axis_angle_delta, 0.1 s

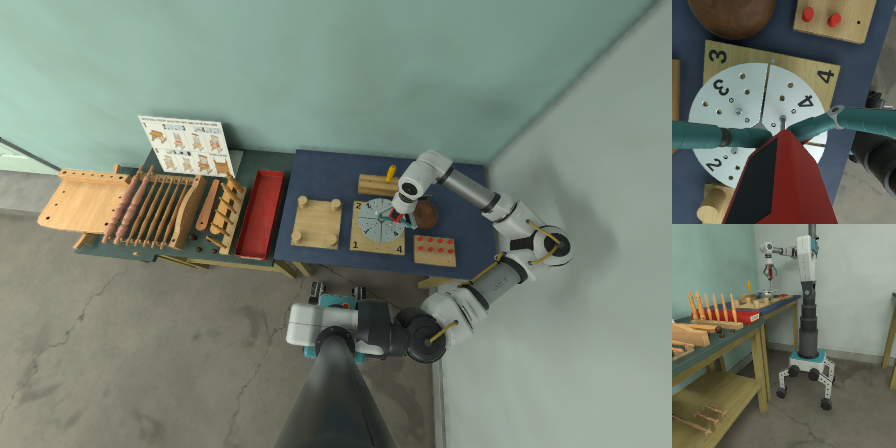R 424 -196 1021, 0 -4 -100, -94 34 -1, 26, tips 0 -18 165, 15 0 165, -20 15 166. Base. Camera 63 0 1852, 36 4 -93, 11 -99 0

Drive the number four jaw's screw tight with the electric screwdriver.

position: -0.3 -0.2 -0.6; rotation: -0.36 0.89 -0.29 1.7; gripper: 1.0; thumb: 0.0 0.9 -0.5; index: -1.3 1.1 -0.2; middle: 1.2 -1.5 -0.8
base: 0.0 0.0 0.0
